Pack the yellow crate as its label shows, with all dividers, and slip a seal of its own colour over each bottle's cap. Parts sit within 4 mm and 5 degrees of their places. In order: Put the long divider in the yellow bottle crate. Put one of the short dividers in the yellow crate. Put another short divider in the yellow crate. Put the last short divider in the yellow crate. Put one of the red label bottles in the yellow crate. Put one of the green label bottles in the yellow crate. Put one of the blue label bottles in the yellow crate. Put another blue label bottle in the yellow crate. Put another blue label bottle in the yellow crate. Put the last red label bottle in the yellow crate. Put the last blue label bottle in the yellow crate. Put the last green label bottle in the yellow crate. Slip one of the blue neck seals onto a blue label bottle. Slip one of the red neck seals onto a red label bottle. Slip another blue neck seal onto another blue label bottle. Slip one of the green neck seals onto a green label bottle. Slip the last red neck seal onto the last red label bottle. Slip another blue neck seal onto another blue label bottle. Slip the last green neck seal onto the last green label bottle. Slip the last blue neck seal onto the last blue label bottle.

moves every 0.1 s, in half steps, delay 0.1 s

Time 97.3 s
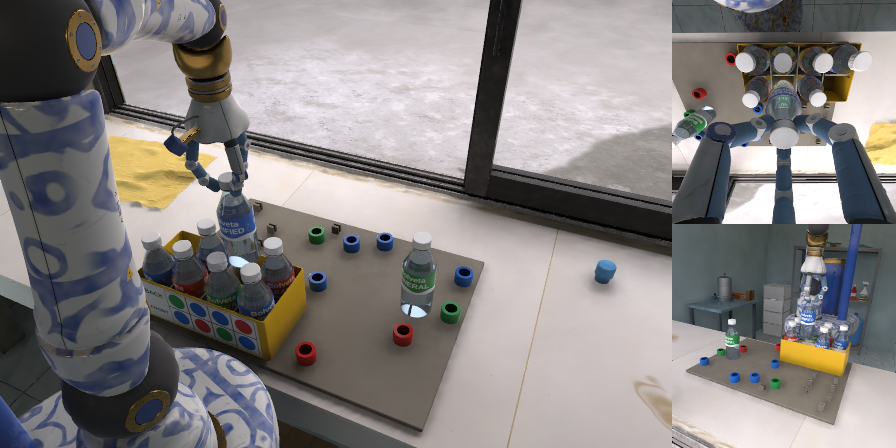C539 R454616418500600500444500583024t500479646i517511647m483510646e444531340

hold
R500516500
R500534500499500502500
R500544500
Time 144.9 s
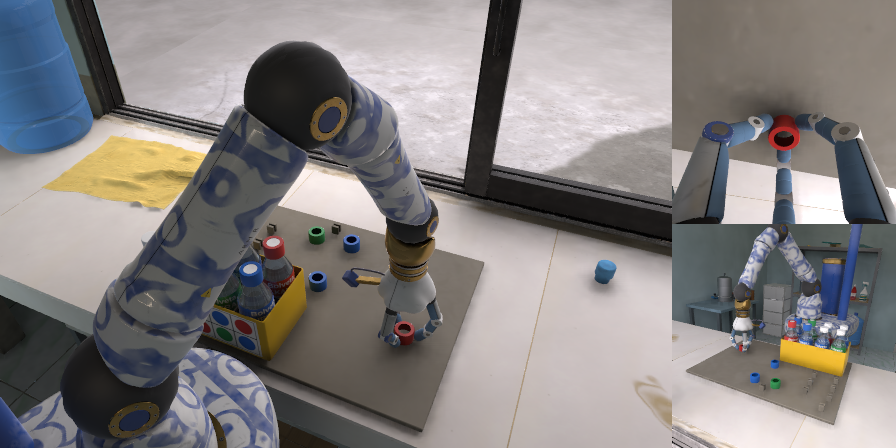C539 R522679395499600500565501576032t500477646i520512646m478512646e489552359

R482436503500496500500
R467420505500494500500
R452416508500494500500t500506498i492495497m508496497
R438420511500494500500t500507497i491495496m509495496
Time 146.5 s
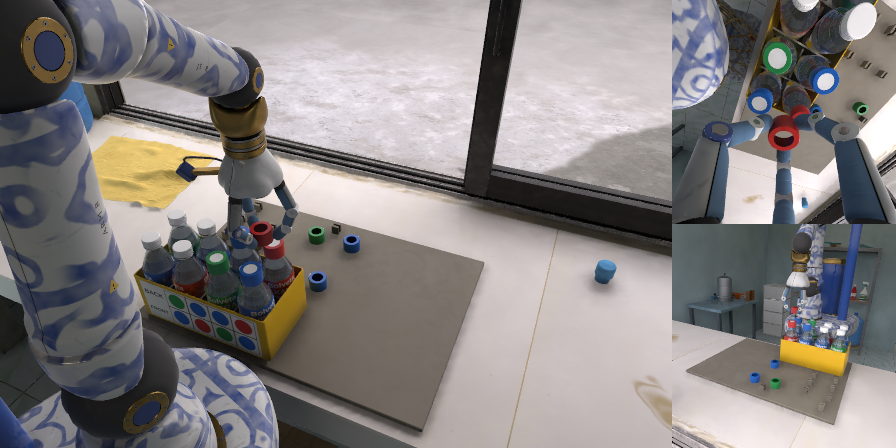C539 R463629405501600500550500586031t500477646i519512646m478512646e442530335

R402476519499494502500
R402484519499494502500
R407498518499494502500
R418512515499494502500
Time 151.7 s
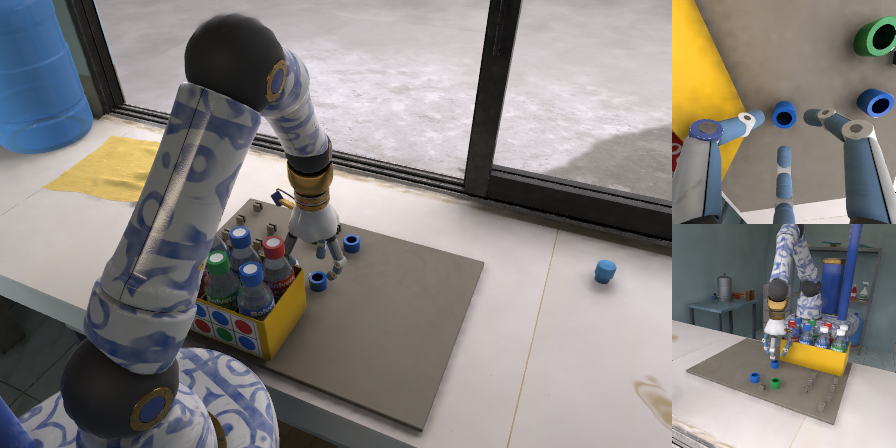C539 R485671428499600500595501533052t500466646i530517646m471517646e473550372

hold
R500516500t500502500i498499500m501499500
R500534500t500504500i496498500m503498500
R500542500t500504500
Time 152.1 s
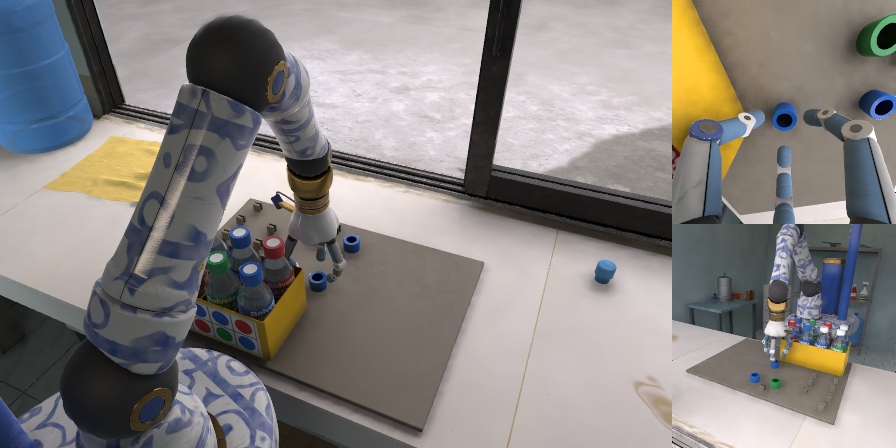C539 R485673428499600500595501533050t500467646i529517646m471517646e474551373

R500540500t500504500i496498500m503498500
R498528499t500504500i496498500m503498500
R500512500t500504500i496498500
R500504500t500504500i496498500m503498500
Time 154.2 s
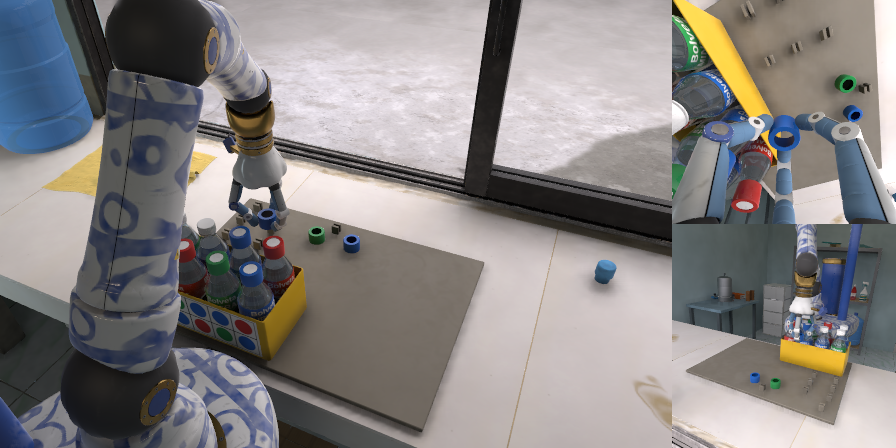C539 R459644436500600500598500517031t500477646i520512646m479512646e456540364

R426432474500512500500
R433444465498510501500
R441458459498508501500
R455482463499506502500
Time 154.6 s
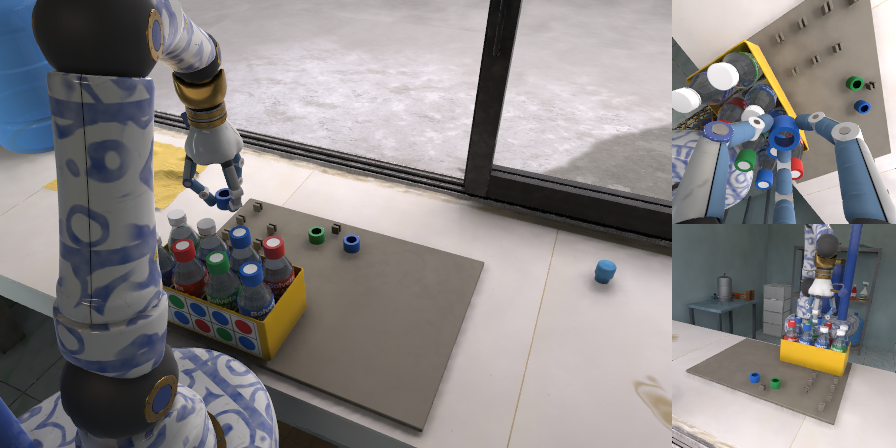C539 R444631430500600500600500510031t500477646i520512646m479512646e448534354

R471502472499504502500
R488506486
hold
hold
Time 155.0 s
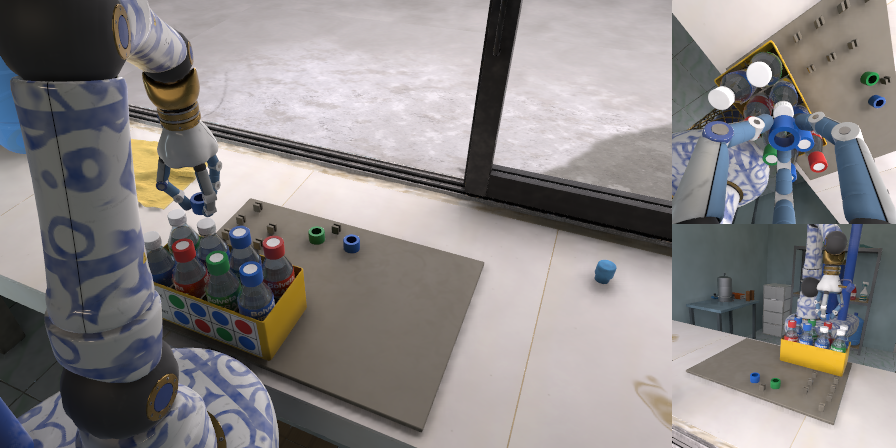C539 R439630425499600500600501507031t500477646i520512646m479512646e446533351

R500502500
R500504500
R500516500
R499530502502500501500
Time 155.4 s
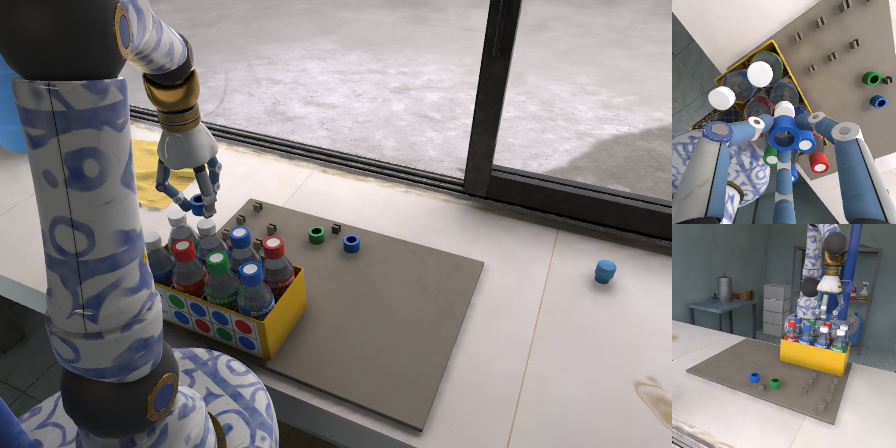C539 R439632425499600499600501507031t500477646i520512646m479512646e446534352

R499534502
R500532500
R500526500m509494496
R500522500
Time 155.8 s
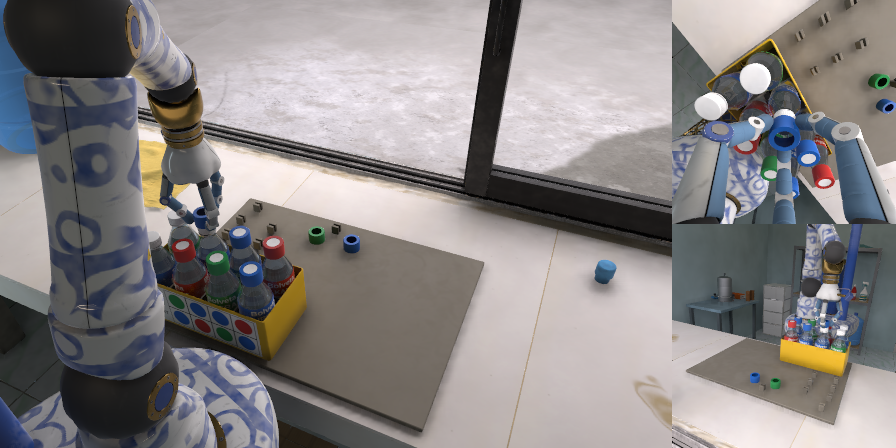C539 R438639425499600500600501507031t500477646i520512646m478512646e447535355

R500520500
R500518500
R500514500
R500508500
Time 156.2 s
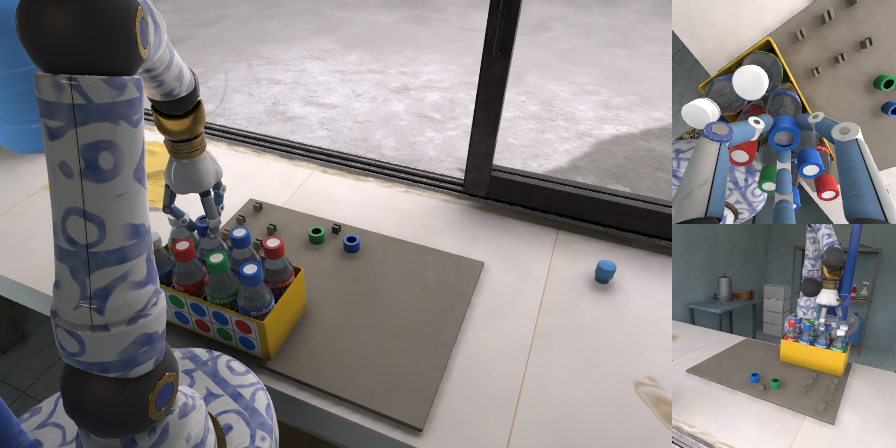C539 R438643425499600500600501507031t500477646i519512646m478512646e448535357

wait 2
R500500500t500505498i493496497m507496497
R500502500t500502499i497498499m502499499
R500500500t500499500i501500500m499500500
R501494498t500499500i501501500m499501500
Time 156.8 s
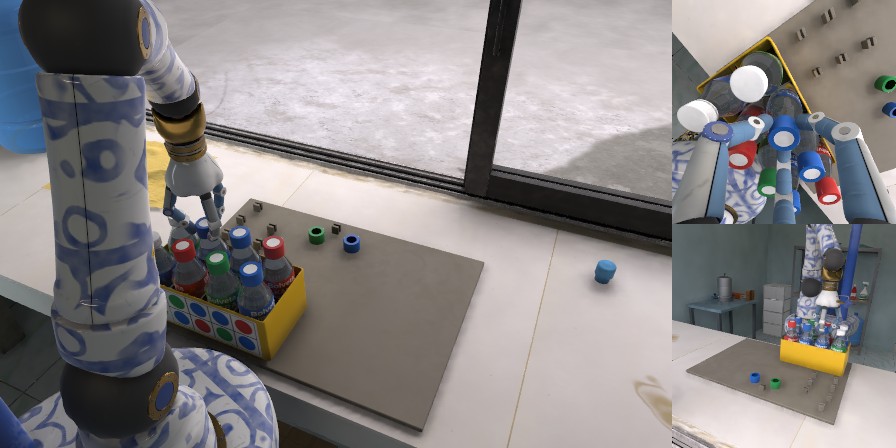C539 R438643425499600500600501507032t500477646i520512646m478512646e448535357

R501478498t500498500i502501500m499501500
R502460501t500498500i502501500m498501500
R515458513t500494500i506503500m495503500
R532470526500496500500t500492500i508504500m494504500
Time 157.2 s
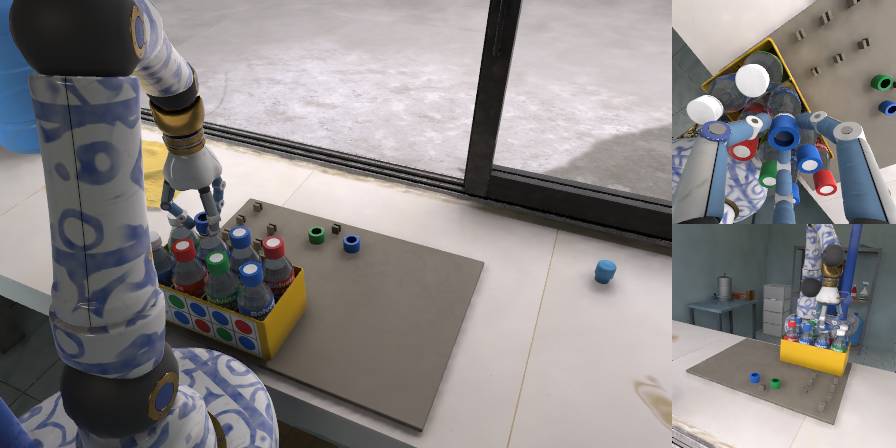C539 R439637425499600501600501507037t500474646i522513646m476513646e447534354

R552492543500492500500
R565512553498492499500
R572526559500492500500t500498501m499501501e545530557
R572534559501490498500e547536558
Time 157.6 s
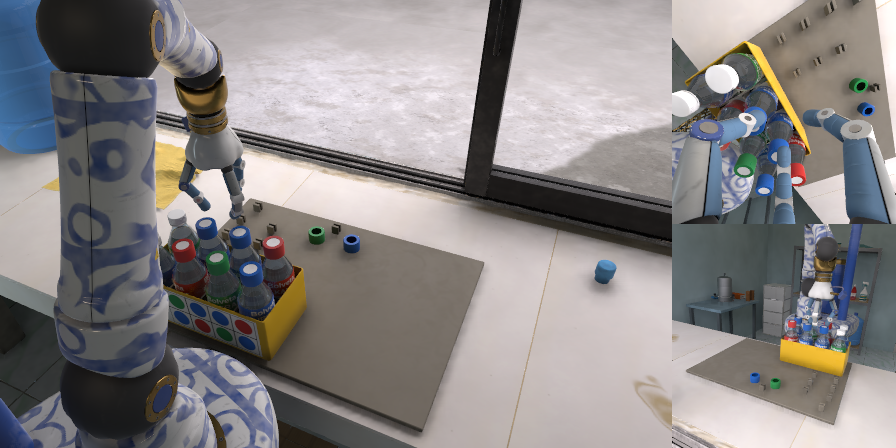C539 R449636433499600500599501512051t500467646i529517646m471517646e451537360

R571540557501488498500
R569546556501488498500
R565550555502490499500
R563554554502490499500
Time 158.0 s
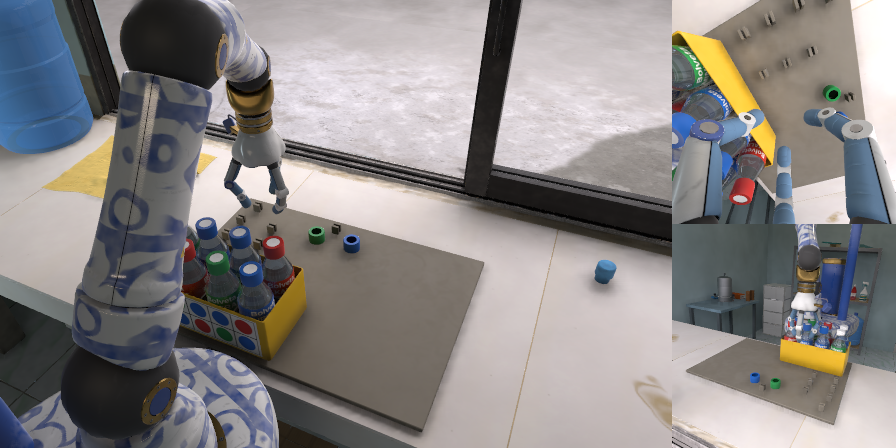C539 R466646448499600499598501521053t500466647i530517646m470517647e463549376

R560558551502490499500
R558564549502490499500
R550568542502490501500
R538570532500490500500
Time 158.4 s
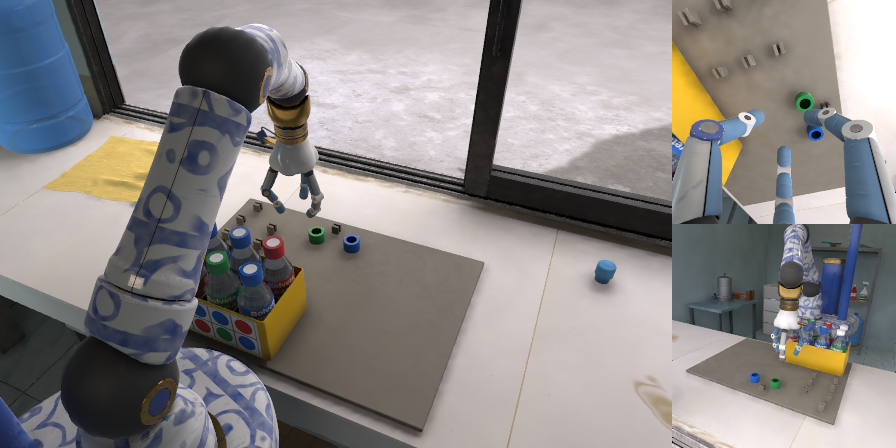C539 R479659459499600499596501528053t500466647i530517646m470517647e471562387

R525562520
R511546512502496499500
R503522503
R500508500
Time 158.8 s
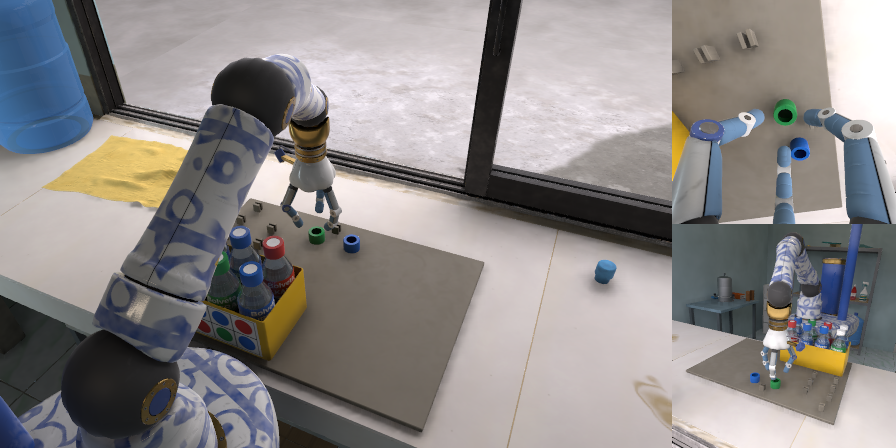C539 R483671463499600499595501532053t500466647i530517646m470517647e473569392

hold
hold
R498516499t500504500i498499500m503498500
R498534499t500506500i496498500m505497500
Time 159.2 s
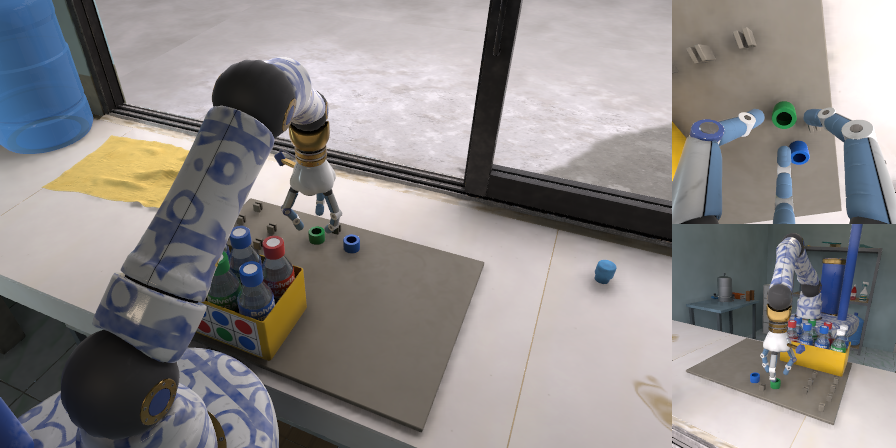C539 R483671463499600500595501532053t500466647i530517646m470517647e473569392

R500542500t500506500
R500540500t500506500i496498500m505497500
R500526500t500506500i496498500m505497500
R500512500t500506500i496498500m505497500
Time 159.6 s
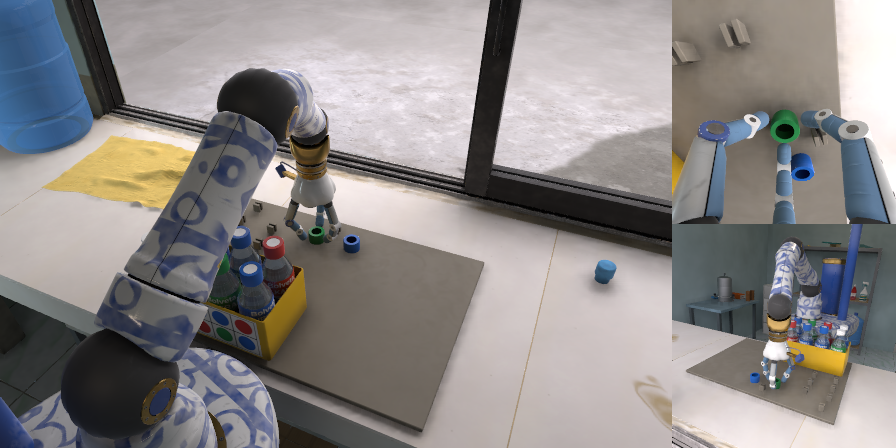C539 R483680463499600500595501532040t500473647i525515646m476514647e474574395

Rt500506500i496497500m505497500
R500500500t500506500i496497500m505497500
Rt500503499i498498499m503498499
Rt500506497i493496497m507496496
Rt500509495i489494495m511493494
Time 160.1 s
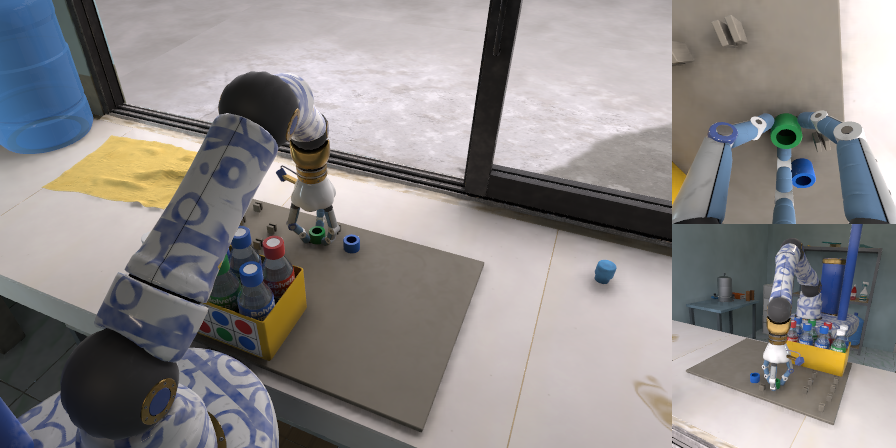C539 R483681463499600500595501532033t500478648i523513647m479512647e474574395

R500498500m512493494
R500490500i489494495m511493495
R497474497
R488458492500502500500
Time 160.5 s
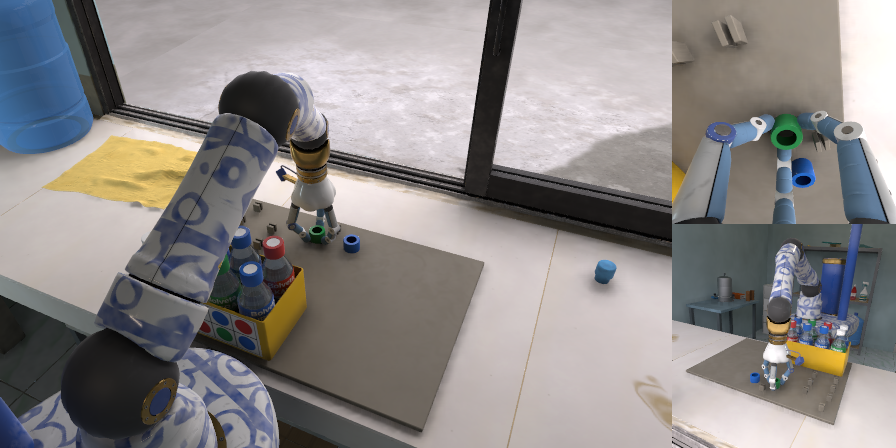C539 R483680463499600500595501532031t500479646i522513646m480512646e474574395

R469440484500506500500e487456475
R451428475500508500500
R441426468498508499500
R433428465498508499500
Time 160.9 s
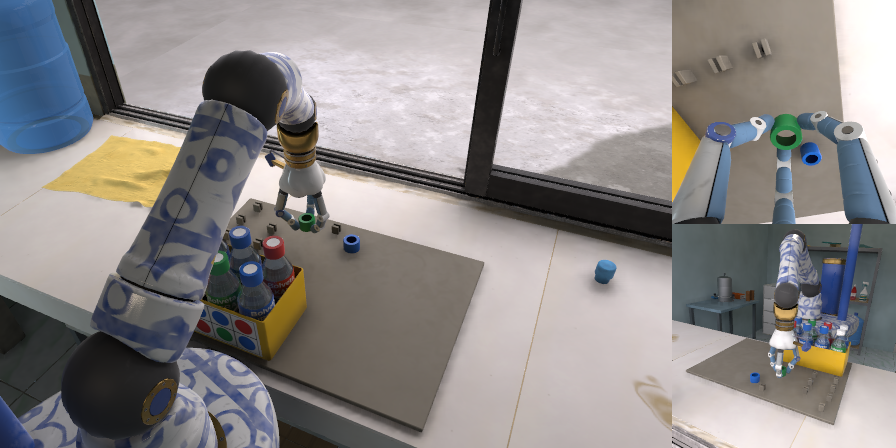C539 R475666458500600501596500528031t500479646i522513646m480512646e468560387

R429432464499508502500
R428434462499510502500
R428436462498510501500
R426436463498510501500
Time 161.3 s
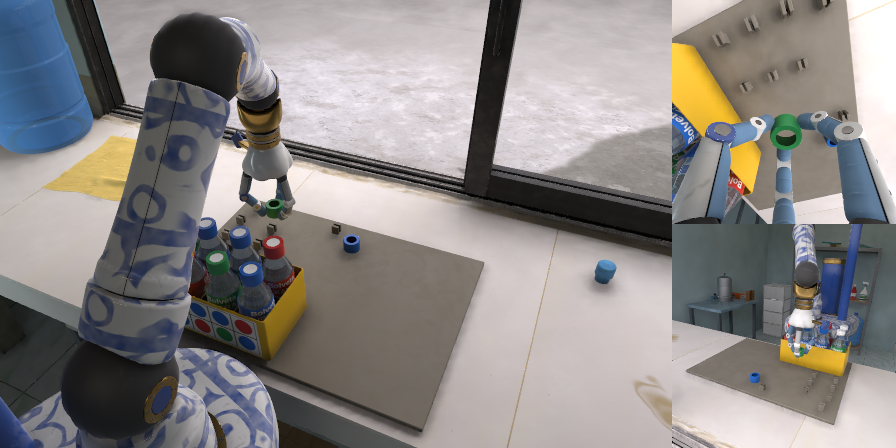C539 R462653451500600501597500522031t500479646i522513646m480511646e461551380

R424438462498510501500
R422440460498510499500
R422444460498510499500
R422446460499508502500
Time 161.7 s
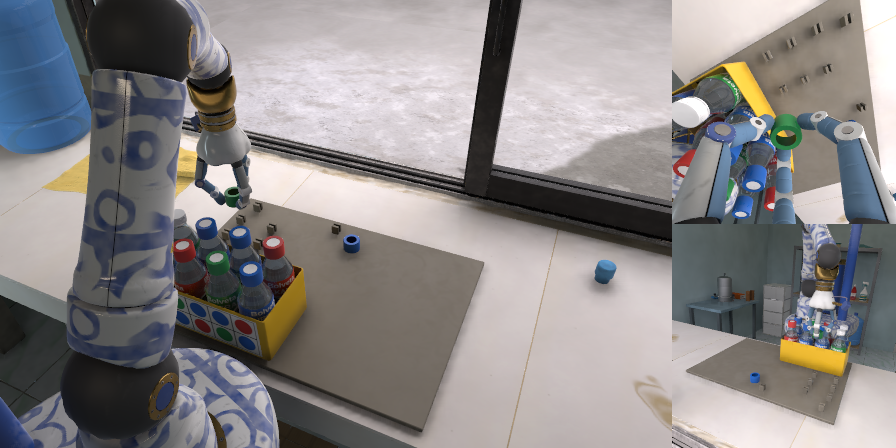C539 R444638442500600500599500514031t500479646i522513646m480511646e450540367

R424454460499508502500
R429464464498508501500
R444484473498506501500i490493496m512495495
R462504482
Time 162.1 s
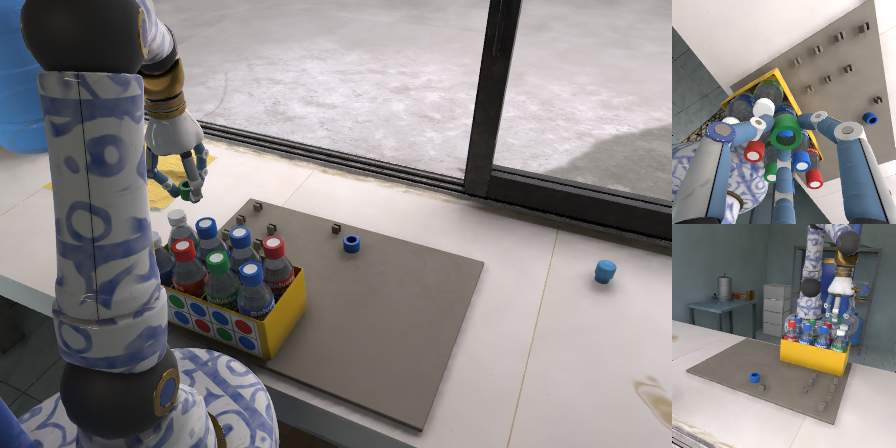C539 R428629434500600500600500508031t500479646i522513646m480512646e444536360

R482506490
hold
R500500500
hold
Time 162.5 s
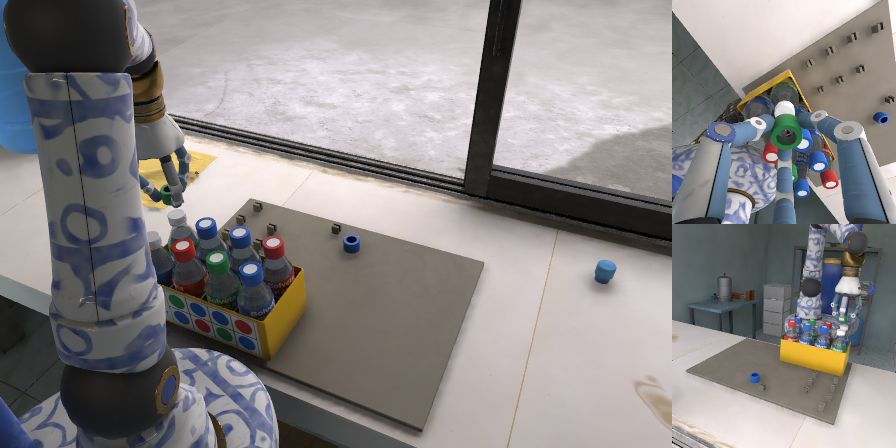C539 R424630432500600499600500508031t500479646i522513646m480512646e444536359

Ri489494495m510493495
hold
R501508498
R499524498502502499500
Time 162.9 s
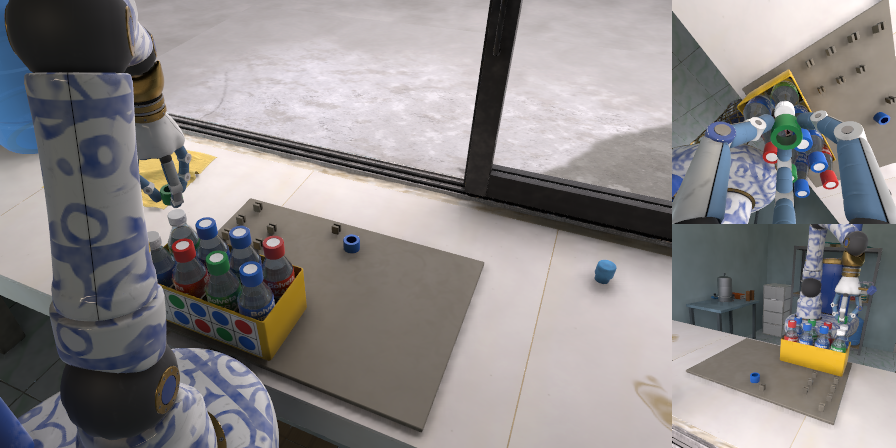C539 R424630432499600499600501508031t500479646i522513646m480512646e444536360

R499534498
R498534499
R498528499
R498524499
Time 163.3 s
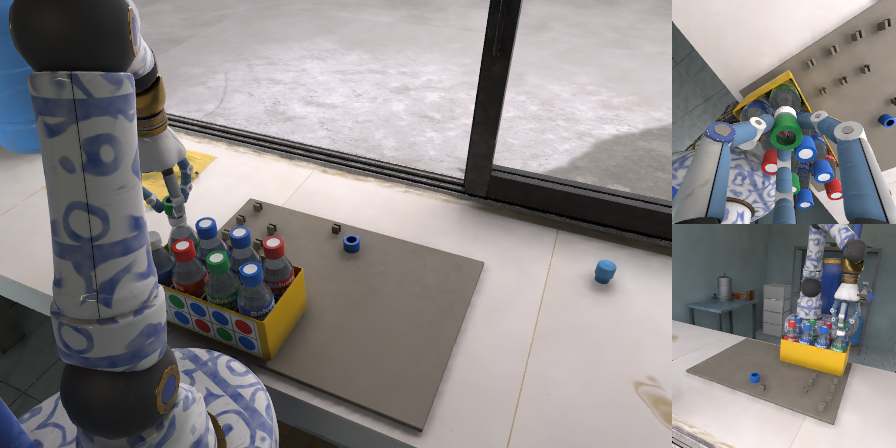C539 R424637432500600500600500507031t500479646i522513646m480512646e444537362

R501522498
R502520499
R500514500
R500510500
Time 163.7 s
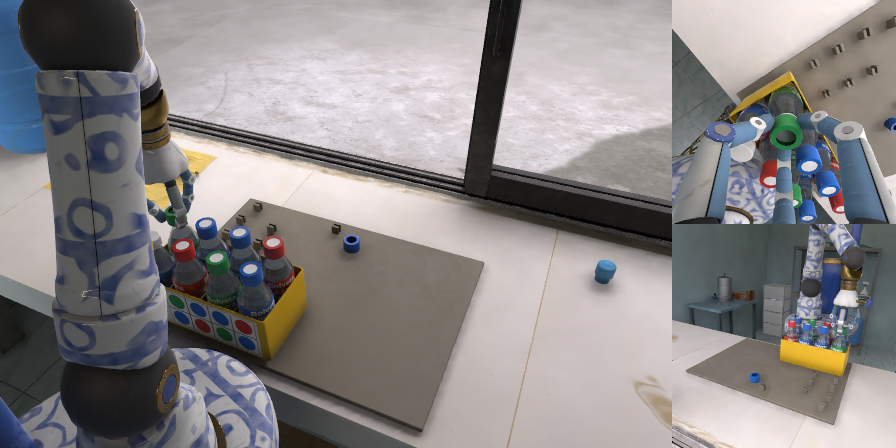C539 R424642431500600500600500507031t500479646i522513646m480512646e444538363

R500506500
hold
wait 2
Rt500504498i495497498m506497498
R500502500t500501500i499500500m501500500
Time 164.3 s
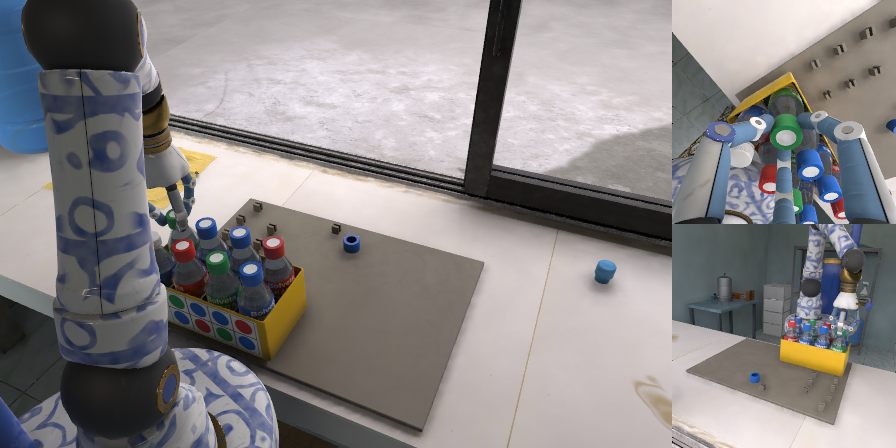C539 R424643431500600500600500507031t500479646i522513646m480512646e444538364

R500500500t500499500i501500500m499500500
R500494500t500498500i501501500m499501500
R502476501t500498500i502501500m498501500
R506458502502498501500t500497500i502501500m498501500
